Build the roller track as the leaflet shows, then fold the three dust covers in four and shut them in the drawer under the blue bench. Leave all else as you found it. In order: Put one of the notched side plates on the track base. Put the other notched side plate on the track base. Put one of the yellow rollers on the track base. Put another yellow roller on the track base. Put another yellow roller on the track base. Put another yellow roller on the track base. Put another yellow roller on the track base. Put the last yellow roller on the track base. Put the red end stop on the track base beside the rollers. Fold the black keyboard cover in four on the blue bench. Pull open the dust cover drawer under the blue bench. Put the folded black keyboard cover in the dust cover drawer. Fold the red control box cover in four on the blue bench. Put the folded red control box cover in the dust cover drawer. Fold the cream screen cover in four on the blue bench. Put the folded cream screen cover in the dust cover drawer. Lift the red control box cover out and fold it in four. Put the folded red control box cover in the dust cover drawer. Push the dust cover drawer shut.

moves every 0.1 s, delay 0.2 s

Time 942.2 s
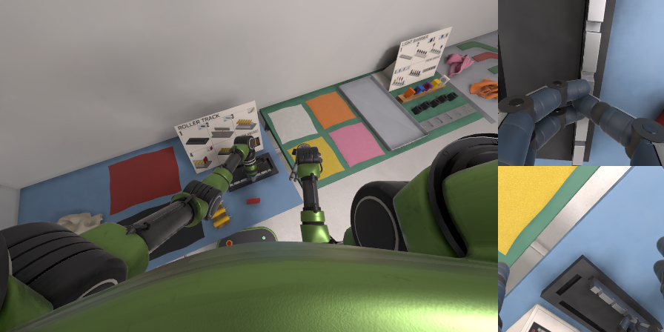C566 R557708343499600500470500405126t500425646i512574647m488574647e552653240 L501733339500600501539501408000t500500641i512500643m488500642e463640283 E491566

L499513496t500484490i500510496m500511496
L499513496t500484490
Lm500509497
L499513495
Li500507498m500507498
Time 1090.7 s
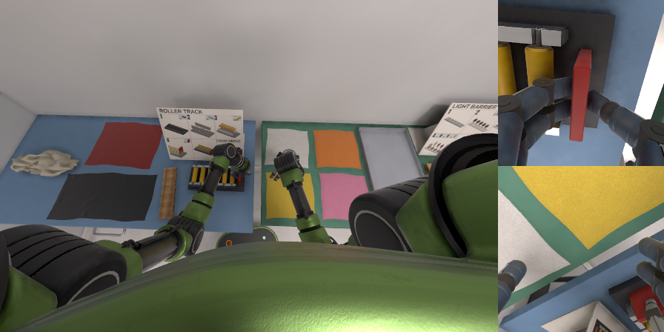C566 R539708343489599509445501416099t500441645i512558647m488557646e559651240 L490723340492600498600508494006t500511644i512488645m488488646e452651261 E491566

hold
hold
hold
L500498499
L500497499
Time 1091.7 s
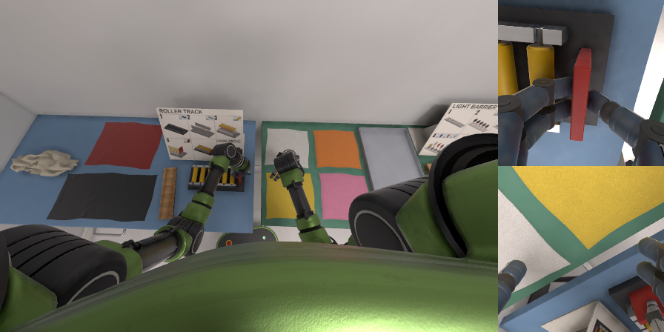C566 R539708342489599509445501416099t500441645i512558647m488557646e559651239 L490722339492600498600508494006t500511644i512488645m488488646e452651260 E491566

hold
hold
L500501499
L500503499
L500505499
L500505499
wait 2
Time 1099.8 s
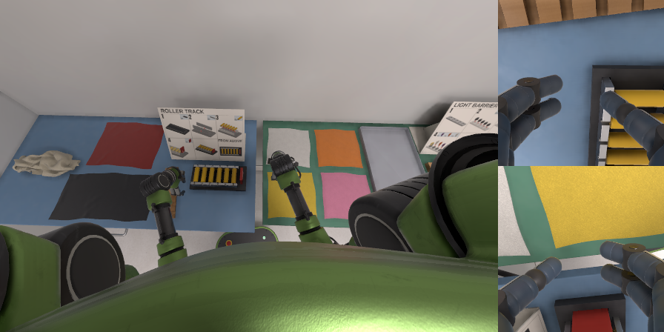C566 R532710338500600499493499400034t500474646i512525647m488525646e560651239 L420711320500600500512500599034t500526645i512475647m488475647e451651223 E491566

B495537494
B495542493
B495547493
B494551492
B493555492
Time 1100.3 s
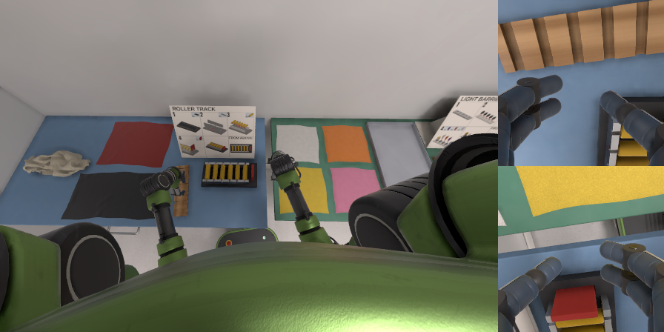C566 R526711334500600500493500400034t500474646i512525647m488525646e555652236 L415712316500600500512500599034t500526645i512475647m488475647e447652219 E491566

B493559491
B492562491
B492565490
B492568489
B492570489
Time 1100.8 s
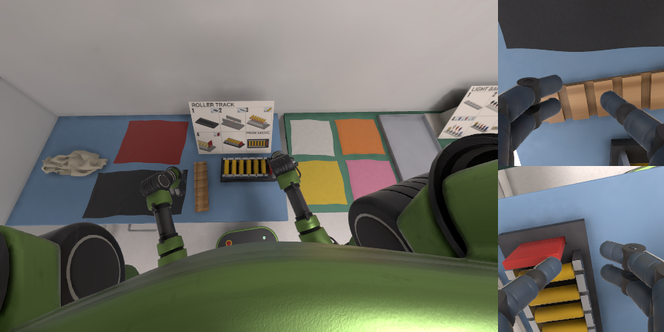C566 R531712334500600500494500400034t500474646i512525647m488525646e562653236 L419713315500600500511500599034t500526645i512475647m488475647e454653219 E491566

B491572489
B491573489
B491573489
B492573489
B492573489
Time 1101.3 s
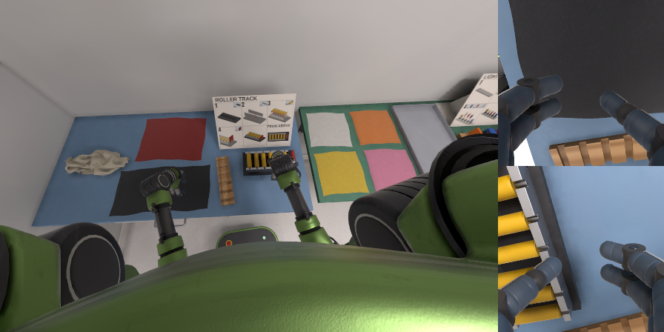C566 R527709337500600500493500400034t500474646i512525647m488525646e558651239 L416711319500600500512500599034t500526645i512475647m488475647e450651223 E491566

B491573488
B491571489
B492569489
B492567490
B492564490
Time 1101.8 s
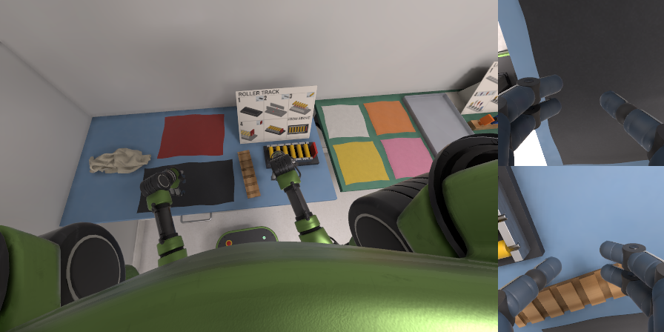C566 R532710337500600500493500400034t500474646i512525647m488525646e562652239 L420711320500600500512500599034t500526645i512475647m488475647e454652223 E491566

B493561491
B493557491
B493554492
B494549492
B495545493
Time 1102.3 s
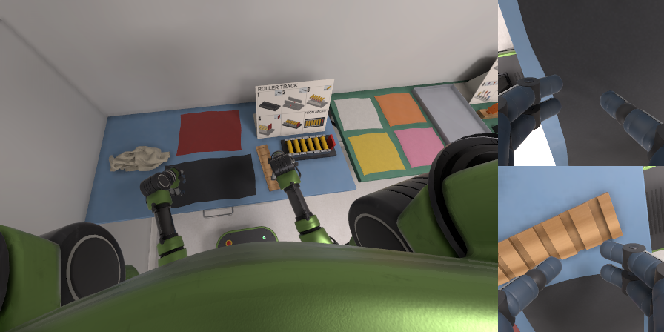C565 R528708332501600500493500400034t500474646i512525647m488525646e558650235 L416710315500600500512500599034t500526645i512475647m488475647e449650218 E491566

B495540494
B496535495
B496529495
B497523496
B498517497
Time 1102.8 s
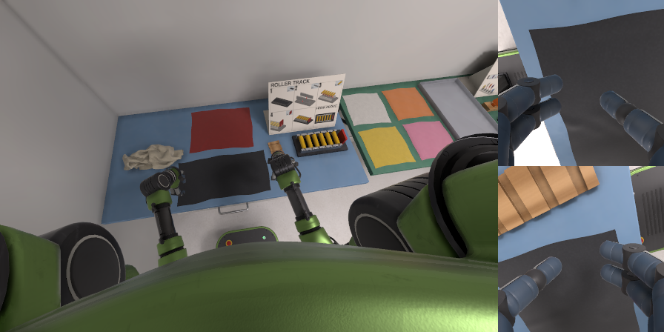C566 R533708336501600500493500400034t500474646i512525647m488525646e562650237 L421710318500600500512500599034t500526645i512475647m488475647e453650222 E491566

B499511499
B499506499
hold
hold
hold
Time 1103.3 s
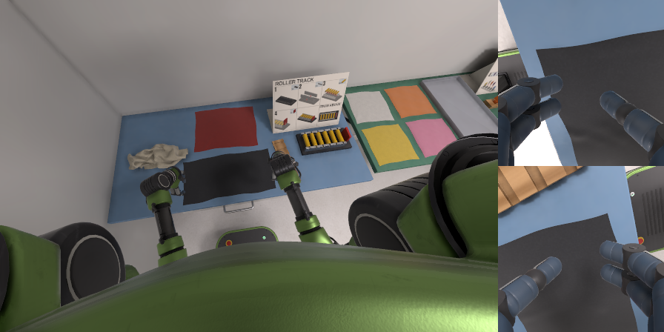C566 R530714340500600500493500400034t500474646i512525647m488525646e557655242 L418715323500600500512500599034t500526645i512475647m488475647e449655225 E491566

hold
hold
R499510497t500501500i500499500m500499500 L499509495t500499500m500501500
R499520495500499500500 L499519491500499500500i500501500
R498529493t500504499i500497499m500497499 L499527487500498500500t500496499i500503499m500503499
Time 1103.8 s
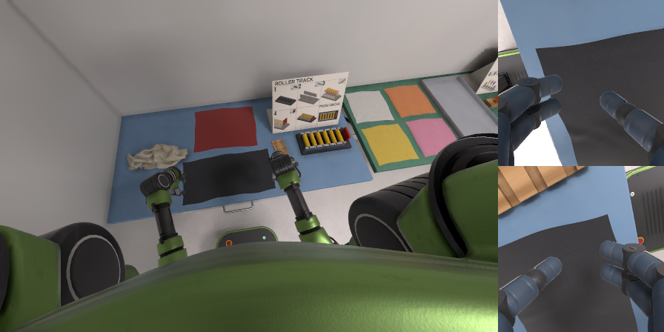C566 R529714340500600500493500400034t500474646i512525647m488525646e556655241 L417715323500600500512500599034t500526645i512475647m488475647e448655225 E491566

R498532492t500502500i500498500m500498500 L499530486t500498500i500502500m500502500
R498533492501499500500t500504499i500497499m500498499 L498531486500498500500t500497499i500503499m500503499
R498533492t500501500i500499500m500499500 L498531486t500500501i500501500m500501500
R498532492501499501500t500503499i500498500m500498500 L498530487500498500500t500497500i500502500m500502500
R498530493500499501500t500499501i500500501m500500501 L498528488t500501501i500499501m500499501
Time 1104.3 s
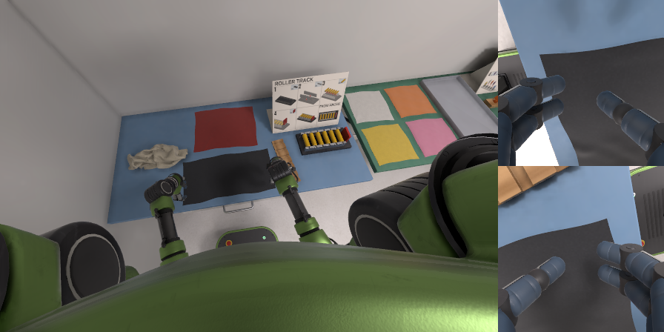C566 R528725338500600500494500400027t500478645i512522646m488522646e557655241 L416725318500600500510500600028t500523645i512478646m488478646e449655223 E491566

R499525494 L499525491t500501500i500499500m500500501
R499521496500499500500 L499521493500499501500
R500517497 L500517496
R500514498 L500513498
R500509499 L500509499
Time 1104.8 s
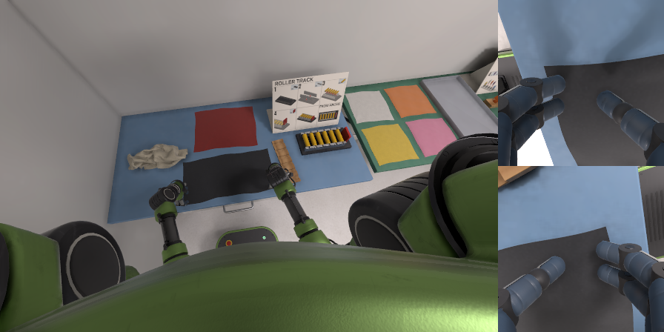C566 R528735336500600500495500400028t500477646i512522647m488522647e557655241 L416736315500600499508500600028t500523645i512478646m488478647e450655223 E491566

L500505499501500500500
hold
hold
hold
hold
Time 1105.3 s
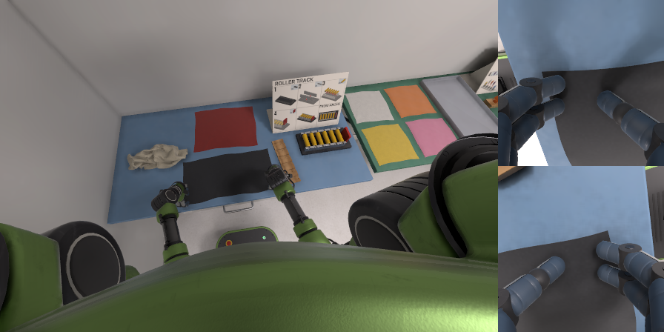C566 R528738336500600500496500400028t500477646i512522647m488522647e557655242 L416739314500600500508500600028t500523645i512478646m488478647e450655223 E491566

hold
hold
R501500499 L500499499
hold
R501499498
L501499499
R500499499
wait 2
R500501499 L500501499
R500502499 L500502499
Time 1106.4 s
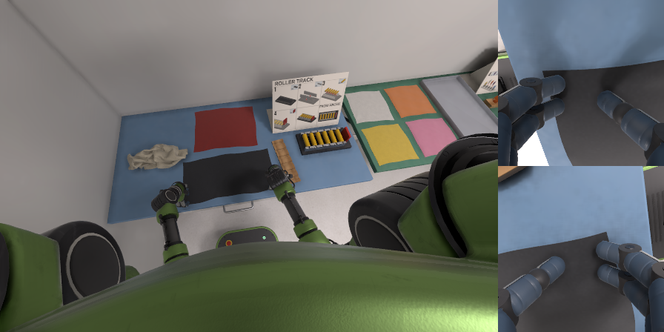C566 R528738336500600500496500400028t500477646i512522647m488522647e557655242 L416739314500600500508500600028t500523645i512478646m488478647e450655223 E491566

R500503499 L500503499
R500503500 L500503500
R500503500 L500503500
R500503500 L500503500
hold
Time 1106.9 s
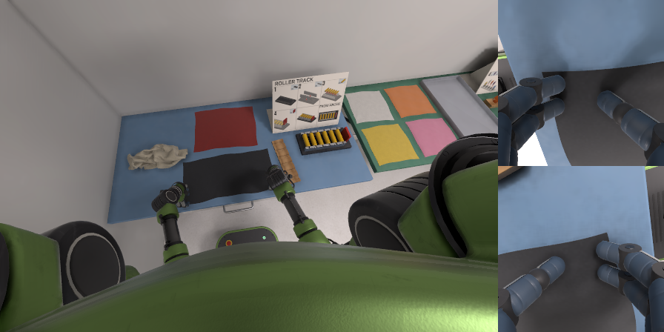C566 R528739336500600500496500400028t500477646i512522647m488522647e557655242 L416739314500600500508500600028t500523645i512478646m488478647e450655223 E491566

hold
hold
R501502500t500501500i500499500m500499500 Lt500498500i500502500m500502500
R501502501t500506498i500495499m500495499 L500502501t500492498i500505499m500506498
R501502502t500515495i500488497m500489497 L500502502t500482493i500513496m500515495
R500502502t500522490i500482493m500482493 L501502503t500473487i500521492m500522492
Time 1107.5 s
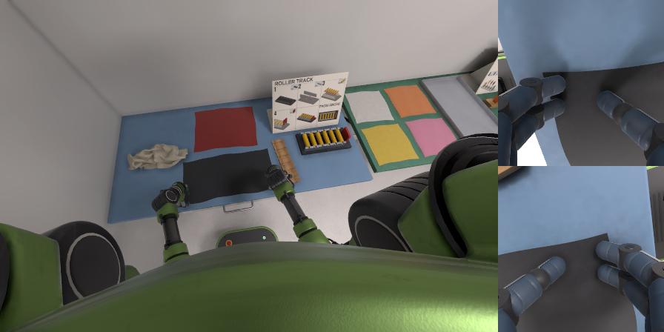C566 R528740336500600500496500400027t500478646i512522647m488522647e556655243 L416740315500600500508500600027t500522645i512479646m488479646e450655224 E491566

R500501503t500525487i500479491m500479491 L501501503t500476487i500520492m500521492
R500500503t500517492i500485494m500485494 L501500503t500485493i500514495
R501500502t500510496i500490497m500490497 L500500502t500490496i500510497m500511496
R501500502t500512495i500489496m500488496 L500500502t500489495i500511496m500512495
R500501502t500513494i500487495m500487495 L500500503t500488495m500513495
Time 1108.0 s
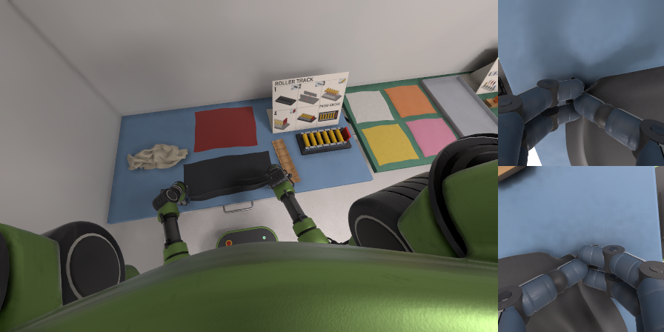C566 R528740337500600500496500400000t500497638i512507642m488508642e556656243 L416740315500600500508500600000t500503638i512493642m488494642e449655224 E491566

R500501503t500515492i500486494m500486494 L501500503t500487494i500513495m500514494
R500501503t500516491i500485493m500484493 L501500503t500485492i500514494m500516493
R501501503i500485493 L501500503t500484491i500515493m500517492
R501501503t500517491 L500501503i500516493
R501501503t500517490i500484492m500484492 L500501503
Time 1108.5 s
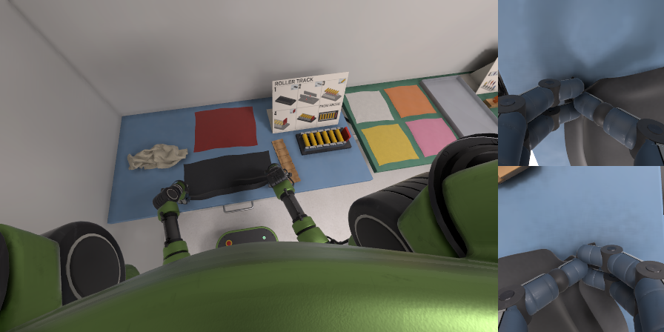C566 R528740338500600500496500400000t500497640i512506643m488507643e555656244 L416740317500600500508500600000t500503639i512494643m488494644e449655225 E491566

Rm500483492 Lt500483490i500516492m500517491
Rt500517490
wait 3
R500498500 L500498500
R500494500 L500494500
R500491500 L500491500
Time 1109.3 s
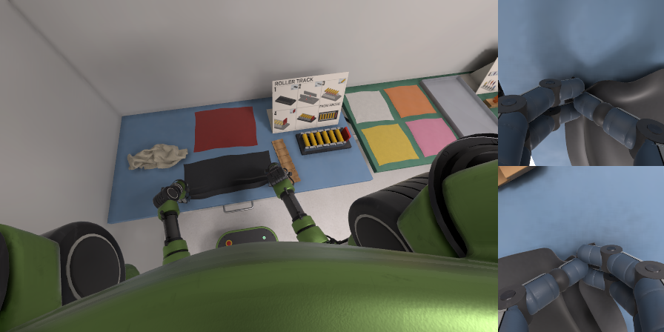C566 R528740339500600500496500400000t500497640i512506644m488507643e555656245 L416740318500600500508500600000t500503640i512494644m488494644e448655226 E491566

R500488501t500517490i500483492m500483492 L500488500
R500486501 L500485500
R500484501 L499484501
R500482502t500518489i500483491m500483491 L499482502
R500480503 L499481503
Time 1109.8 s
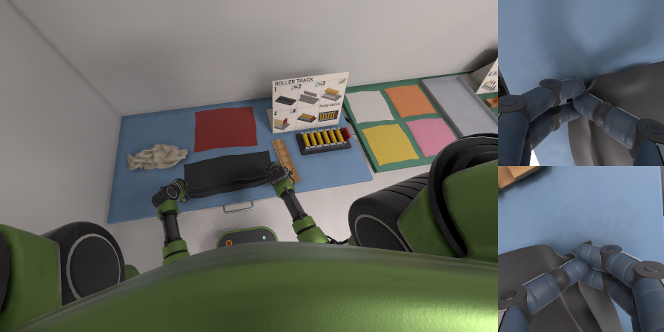C566 R528737339500600500496500400000t500497640i512505644m488506644e555656244 L416737318500600500508500600000t500503640i512494644m488494644e449655225 E491566

R500480504 L498479503
R499480504 L498480503
R500485502 L498485502
R500491501
hold
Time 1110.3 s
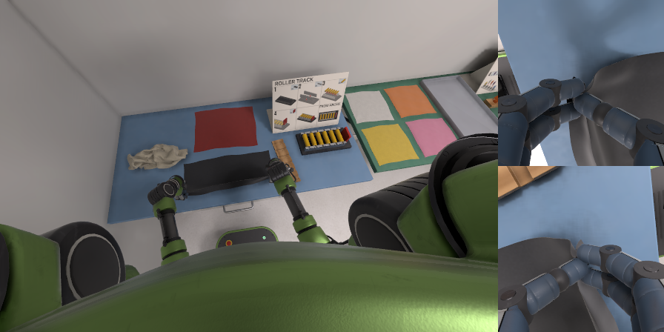C566 R528730341500600500496500400000t500497640i512505644m488506644e555656244 L416730319500600500508500600000t500503640i512494644m488494644e449655224 E491566

hold
hold
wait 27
R499492507 L500492507
R498486515 L499486515
R497481523 L497481523
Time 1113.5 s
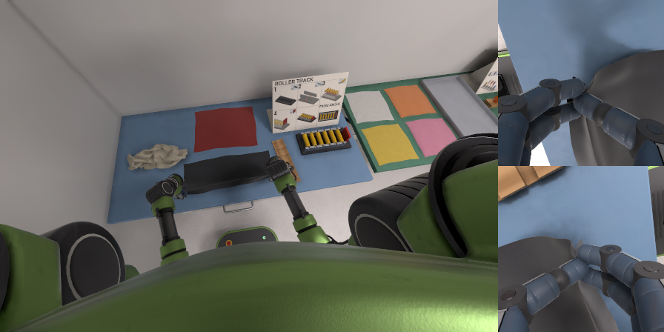C566 R528728341500600500496500400000t500497640i512505644m488506644e555656244 L415728320500600500508500600000t500503640i512494644m488494644e449655225 E491566

R497482526 L496482527
R496485529 L496485530
R496488530 L496488531
R496492532 L496492532
R496495532 L496495532
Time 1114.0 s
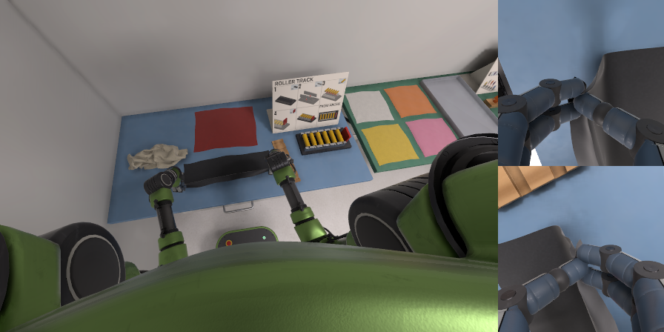C566 R526722349500600500496500400000t500497640i512505644m488506644e553657250 L414722328500600500508500600000t500503640i512494644m488494644e446656231 E491566

R496500532 L496500532
R495504532 L495504532
R495508531 L496508532
R496511531 L496511531
R496514529 L496514529
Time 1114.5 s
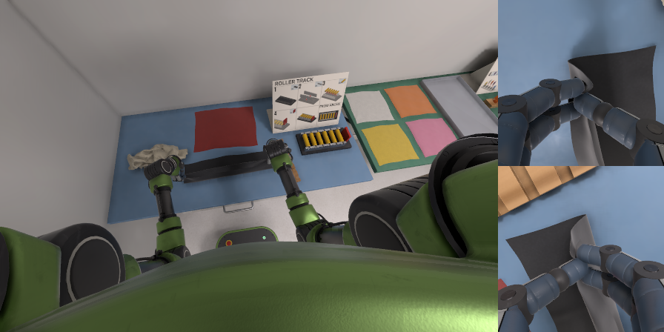C566 R525721361500600499496499400000t500497640i512505644m488506644e549657262 L413721340500600500508500600000t500503640i512494644m488494644e441657242 E491566

R497517527 L496517527
R497520525 L497520525
R497523523 L497523523
R497525521 L498525521
R498525518 L498525518
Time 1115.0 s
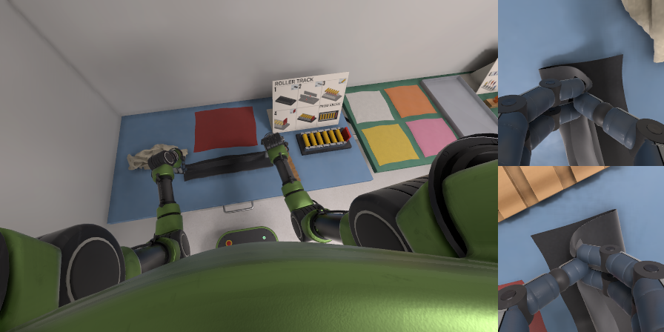C566 R523727373500600499496499400000t500497640i512505644m488506644e546656273 L411727352500600500508500600000t500503640i512494644m488494644e437656253 E491566

R499519512 L499518512
hold
hold
hold
R500499499 L500500499
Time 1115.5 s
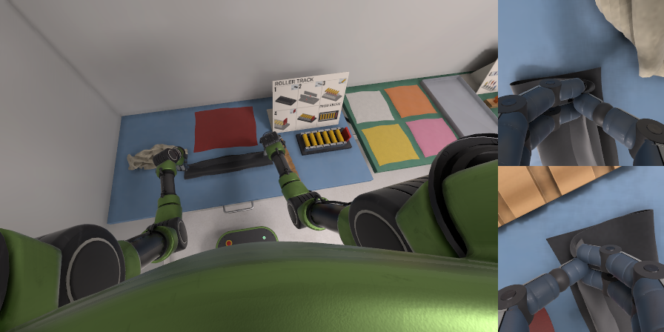C566 R522736379500600499496499400000t500497640i512505644m488506644e544654282 L410735358500600500508500600000t500503640i512494644m488494644e435655261 E491566

hold
L500500500
hold
hold
hold
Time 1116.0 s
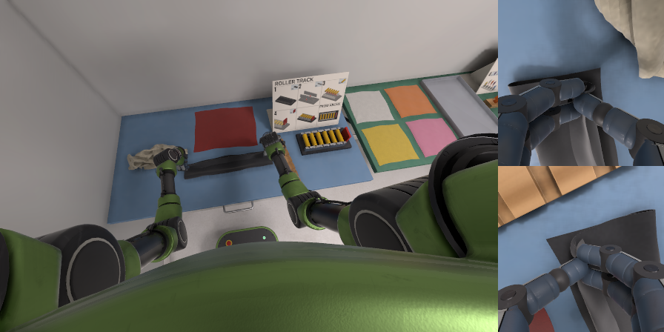C566 R522736380500600500496500400000t500497640i512505644m488506644e543654283 L410736359500600500508500600000t500503640i512494644m488494644e434655262 E491566

R502491494 L501491493
R503484489 L502483488
R504478483 L503476482
R505476480 L504475479
R505478478 L505477476
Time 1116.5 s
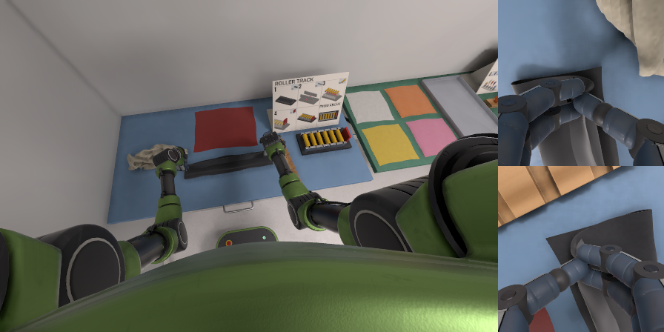C566 R522734379500600500496500400000t500497640i512505644m488506644e544654280 L410734357500600500508500600000t500503640i512494644m488494644e435655260 E491566

R505482477 L505481474
R505489477 L504487474
R505496479 L504494475
R504504484 L503502477
R503511489 L503509481
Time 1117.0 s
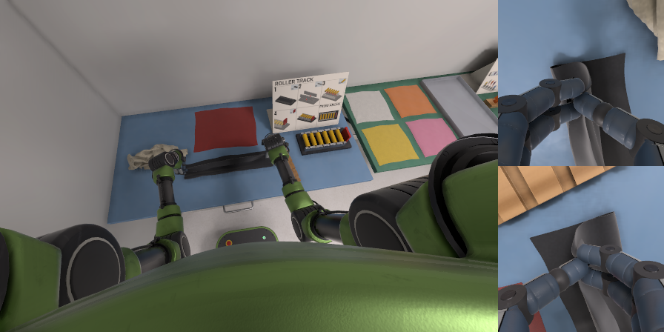C566 R524726371500600500496500400000t500497640i512505644m488506644e547656271 L412726349500600501508499600000t500503640i512494644m488494644e438657250 E491566

R501515496 L502514488
R500518502 L501518494
R499518507 L500520501
R499517510 L499519505
R499515512 L499518508
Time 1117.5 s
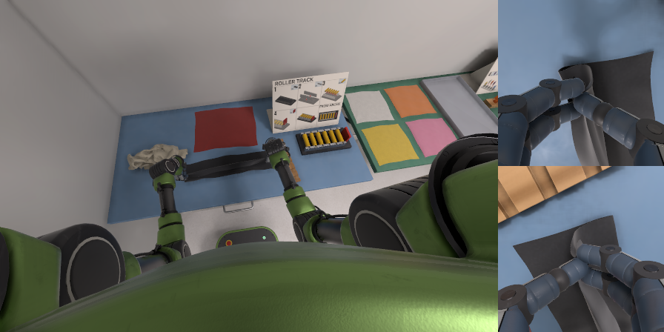C566 R525730367500600500496500400000t500497640i512505644m488506644e547657268 L413729343500600500508500600000t500503640i512494644m488495644e440657245 E491566

R499513512 L499516509
R499509508 L499511507
L499506504
hold
hold
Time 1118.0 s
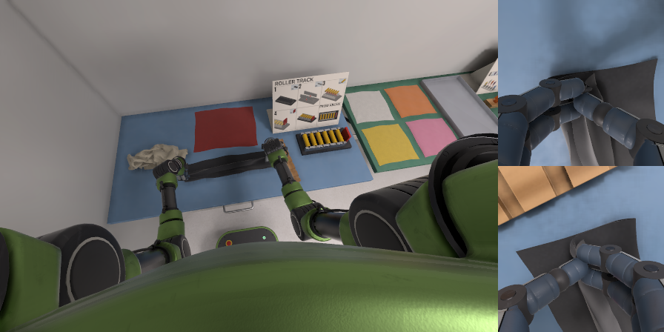C566 R524736372500600500496500400000t500497640i512505644m488506644e546656274 L413736345500600500508500600000t500503640i512494644m488495644e439657249 E491566

hold
R500500501t500517490i500485492m500484492 L500499501t500485492i500514493m500516493
R500500502t500514493i500487494m500487494 L500500502t500487493i500513494m500514493
R500500503t500509496i500491496m500491496 L499500503t500492497i500509497m500509496
R500500503t500497502i500501500m500501500 L499500503t500504502i500499500m500499500
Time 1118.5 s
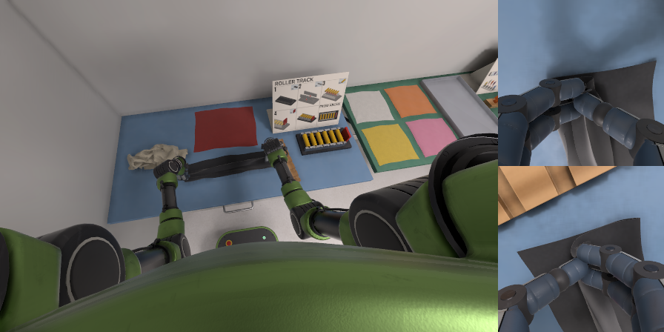C566 R524737372500600500496500400000t500497640i512505644m488506644e546656275 L412737346500600500508500600000t500503640i512494644m488495644e438657250 E491566

R500500503t500488504i500508502m500507502 L499500503t500512505i500492502m500492502
R500500503t500486505i500510502m500509502 L500500503t500514505i500490502m500490502
R500500503t500487504i500510502m500509502 L500500502t500513504i500490502m500490502
R500500503t500493501i500506501 L500500502t500507501i500494501
R500500503t500496500i500504500m500505500 L500500503t500504500i500496500m500496500
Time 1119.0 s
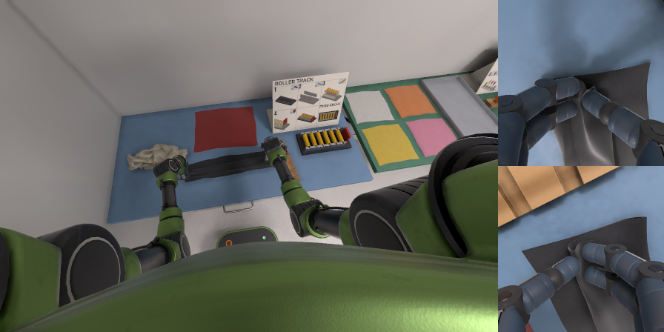C566 R524737373500600500496500400007t500488644i512512646m488512646e545655276 L412737347500600500508500600007t500512644i512488646m488489646e438657251 E491566

R500500503t500497500i500503500 L500500503t500503500i500496500m500496500
R499500503t500497500i500504500m500504500 L500500503t500503500m500496500
R499500503 L500500502
L500500502
hold
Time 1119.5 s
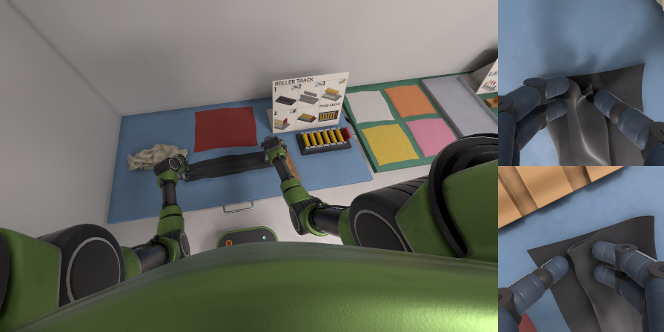C566 R524737375500600500496500400023t500479646i512519647m488519646e545655278 L412737349500600500508500600024t500521646i512480646m488480647e437657252 E491566

hold
hold
hold
R501501500 L500500501
R501502501 L499501503
R501502503 L499501505
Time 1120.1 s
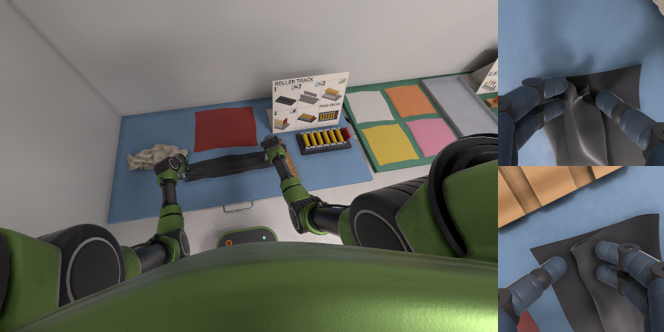C566 R524737375500600500496500400026t500478646i512521647m488521647e545655278 L412738349500600500508500600026t500522646i512479646m488479647e437656253 E491566

R500502505 L499501507
R500501507 L499501508
R499500509 L499500510
R499500510 L498499511
R499499511 L498499511
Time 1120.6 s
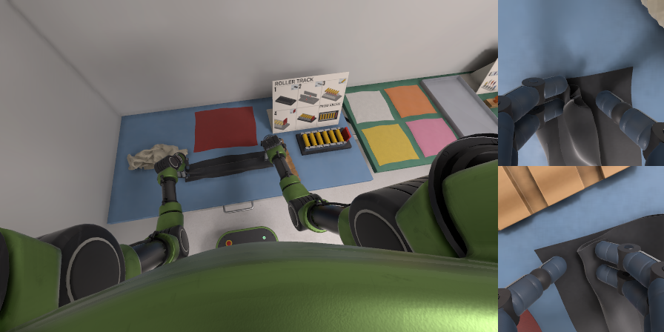C566 R524738377500600500496500400026t500478646i512521647m488521647e544654280 L411738352500600500508500600026t500522646i512479646m488479647e436656255 E491566

R499500510 L498500510
R499499510 L499499510
R499499507 L499499507
L500499504
hold
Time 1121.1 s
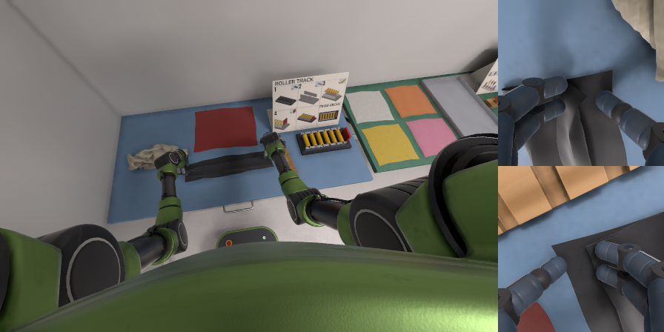C566 R523739382500600500496500400026t500478646i512521647m488521647e543653285 L411738356500600500508500600026t500522646i512479646m488479647e435655260 E491566

hold
hold
R501497498
R501496497
R502495494
R502495492
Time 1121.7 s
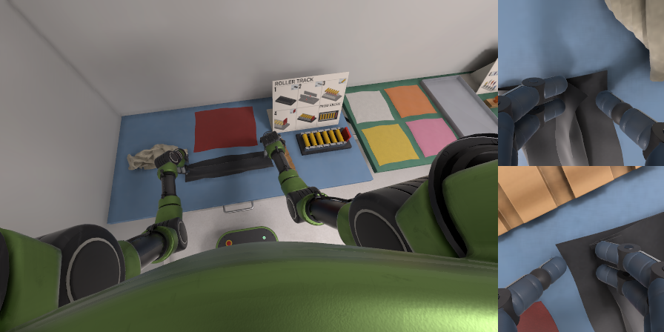C566 R523738382500600500496500400026t500478646i512521647m488521647e543653286 L411738357500600500508500600026t500522646i512479646m488479647e435655261 E491566

R502498490
R502500490
R501502492 L500500499
R501503495 L500501499
R500504497 L500502499
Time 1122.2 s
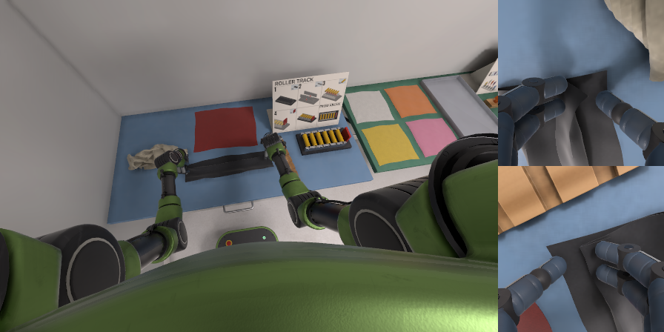C566 R524737379500600500496500400026t500478646i512521647m488521647e544654283 L411738357500600500508500600026t500522646i512479646m488479647e435655261 E491566

R500505499
hold
hold
L501500499
hold
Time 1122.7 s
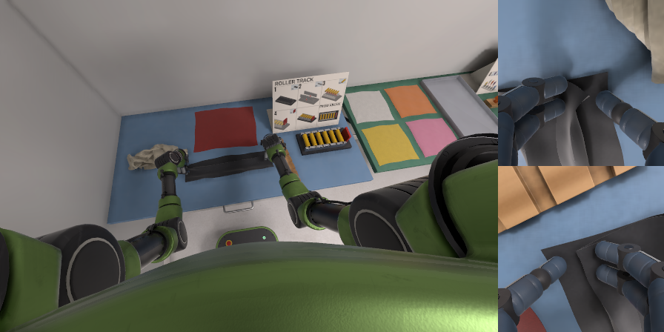C566 R524739379500600500496500400026t500478646i512521647m488521647e544654282 L410739357500600500508500600026t500522646i512479646m488479647e435655261 E491566

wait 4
R500499502 L499499502
R500499505 L498499505
R500500508 L497499508
R500500509 L497500509
R500500509 L498500508
R500499509 L498499509
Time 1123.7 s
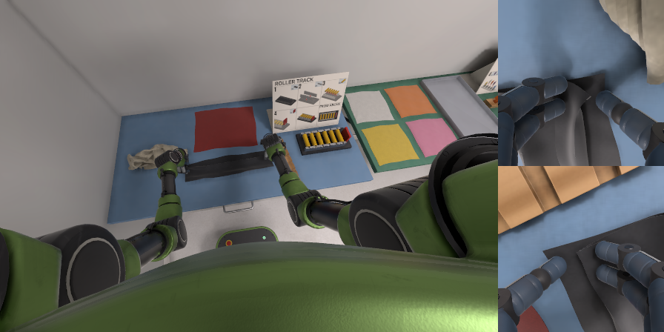C566 R523739380500600500496500400026t500478646i512521647m488521647e543653284 L410739359500600500508500600026t500522646i512479646m488479647e434655263 E491566

R500499510 L498499508
R500499510 L498499508
R500499510i500499500 L497499508
R500500509 L497499508
L498499506
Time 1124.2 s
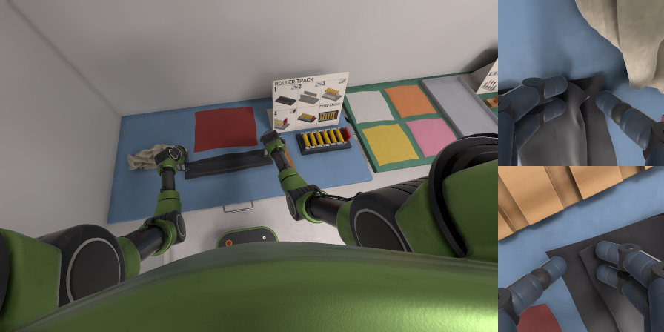C566 R523739384500600500496500400026t500478646i512521647m488521647e542652288 L409739362500600500508500600026t500522646i512479646m488479647e433654267 E491566

Lm500501500
hold
R501499500
hold
hold
hold
